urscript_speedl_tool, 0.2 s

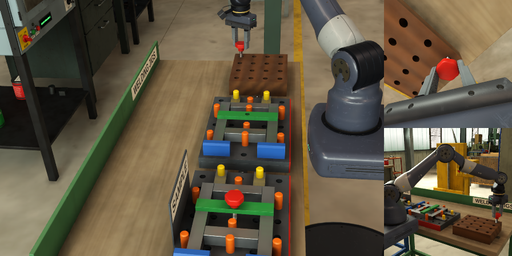R 139 736 1712, 0 100 0, -76 0 65, 40. Base. Camera 842, -3 54 84, 100 6 0

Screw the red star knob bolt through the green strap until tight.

speedl(in_tool([0.036, -0.031, -0.206, 0.00, 0.00, -0.15]), a=5)
rq_move(183)
set_base([0.000, 0.000, 0.00])
